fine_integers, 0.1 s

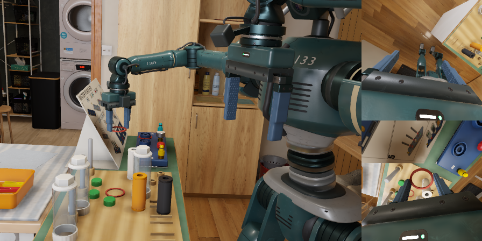R 373 -505 166, 0 1 -100, -95 -32 0, 58. L 362 207 374, 0 0 -100, 0 -100 0, 110. Base. Camera 713 658 515, -43 -87 -25, -90 43 7
37313,-50454,16555,-25491,18291,57,5833,36174,20672,37443,31410,22,11,11000,0,0,0

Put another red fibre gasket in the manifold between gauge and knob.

33788,-54079,14925,-25506,18307,67,4849,36203,20686,37433,31411,25,13,11000,6,6,3
